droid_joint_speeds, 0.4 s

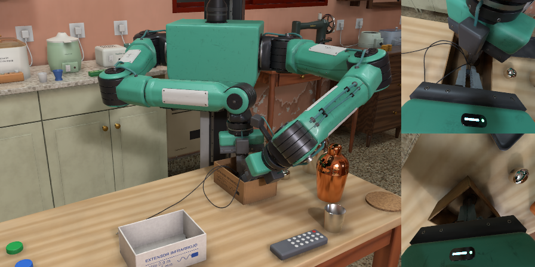R joints 84 -4 -86 77 -101 87 -112, 568 174 822, 7 8 -99, -21 98 6, 0. L joints 95 36 -111 71 143 -90 68, 609 197 843, -53 -48 -70, -67 74 0, 11. Torso joints 502. Camera 1542 287 1308, -91 -21 -35, -22 97 0

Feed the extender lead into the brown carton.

[0.00, 0.00, 0.00, 0.00, 0.00, 0.00, 0.00, 0.86, 0.00, 0.00, 0.00, 0.00, 0.00, 0.00, 0.00, 0.94, 0.000]
